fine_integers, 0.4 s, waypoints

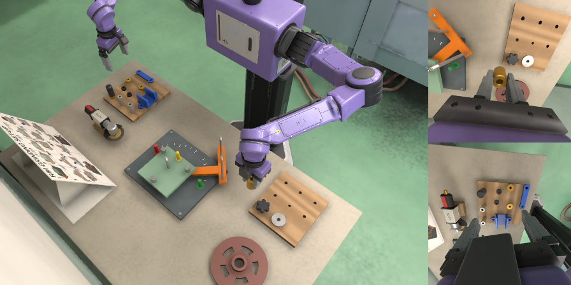R 432 -360 1022, 0 0 -100, -97 -26 0, 94. L 500 369 998, 0 1 -100, 0 100 1, 30. Base. Camera 939 661 1965, -40 -40 -82, -67 74 -4
43184,-35962,102169,-24913,19138,-14,9400,49958,36880,99756,76,-31381,-113,2953,0,0,0

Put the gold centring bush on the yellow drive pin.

43185,-35998,102138,-24903,19131,1,9400,55566,20991,103950,66,-31402,-9,15,7,-9,-1
